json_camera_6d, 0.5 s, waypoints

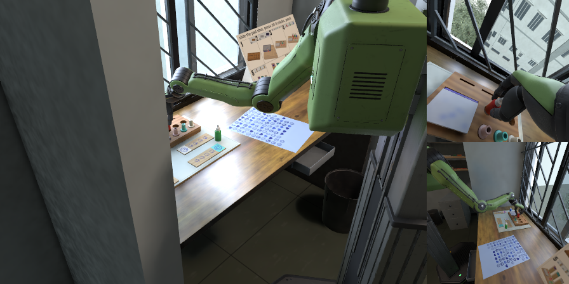R -174 -83 1405, 2 81 58, -62 -44 64, 16, tips 15 29 125, 25 60 126, 6 60 125, -10 43 56. Base. Camera 1552, -2 -82 -57
{"arm": {"position": [-0.174, -0.083, 1.405], "rotation": [-0.782, 0.373, -0.499, -0.623, -0.445, 0.644], "gripper": 0.016, "thumb": [0.015, 0.029, 0.125], "index": [0.025, 0.060, 0.126], "middle": [0.006, 0.060, 0.125], "ring": [-0.010, 0.043, 0.056]}, "base": [0.000, 0.000, 0.000]}

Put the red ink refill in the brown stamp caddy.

{"arm": {"position": [-0.175, -0.083, 1.409], "rotation": [-0.804, 0.395, -0.445, -0.583, -0.370, 0.724], "gripper": 0.001, "thumb": [0.018, 0.045, 0.121], "index": [0.022, 0.048, 0.122], "middle": [0.006, 0.055, 0.123], "ring": [-0.010, 0.042, 0.056]}, "base": [0.000, 0.000, 0.000]}
